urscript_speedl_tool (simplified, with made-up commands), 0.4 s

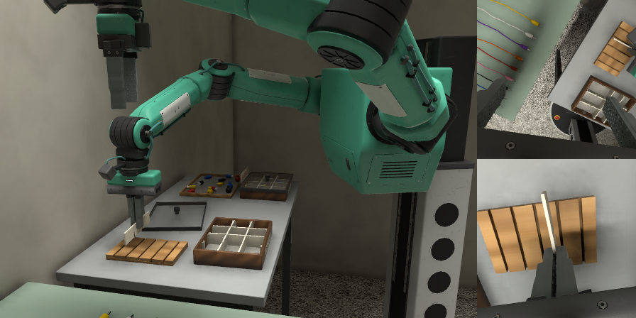R -236 344 859, -1 100 0, -99 -1 16, 2. L -181 45 642, 0 100 0, -10 0 99, 110. Camera 419, 0 22 97, 100 1 0

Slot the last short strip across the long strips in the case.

right: speedl(in_tool([-0.003, -0.204, -0.034, 0.01, 0.01, -1.43]), a=5)
right: rq_move(255)
left: speedl(in_tool([0.000, 0.000, 0.000, 0.00, 0.00, 0.00]), a=5)
left: rq_move(0)
